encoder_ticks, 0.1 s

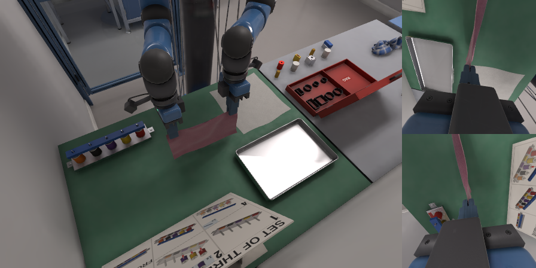R joints 8 9 100 3 -99 -107, 521 -264 989, 18 3 -98, 97 17 18, 2. L joints -38 17 88 -7 -98 -44, 485 -60 989, 17 2 -98, -97 -17 -18, 2. Torso joints 831. Base. Camera 869 -288 1530, -50 16 -85, 28 96 2
2137,2146,3190,2083,920,828,2,1619,2246,3053,1965,928,1549,2,831,0,0,2048

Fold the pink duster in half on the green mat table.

2156,2094,3250,2076,873,808,1,1584,2210,3099,1989,885,1587,3,831,0,0,2048
